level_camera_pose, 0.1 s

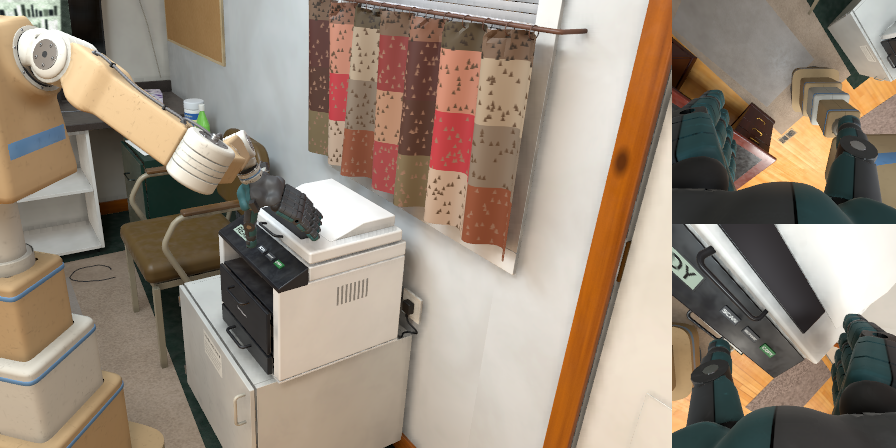R -120 679 1423, 40 90 17, 92 -37 -15, 156, tips 0 -96 181, 43 93 184, 14 93 184, -14 93 184, -43 93 184. L -1023 289 1606, 0 100 0, 97 0 -25, 156, tips 0 97 180, 43 -93 183, 14 -93 183, -14 -93 183, -43 -93 183. Camera 1093, 1 42 91, 100 -3 0
R470670606540590517592463485156t500500500i500500500m500500500r500500500l500500500 L244572651500600500597500475156t500500500i500500500m500500500r500500500l500500500

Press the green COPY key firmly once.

R478669597542590510589460480156l500501500
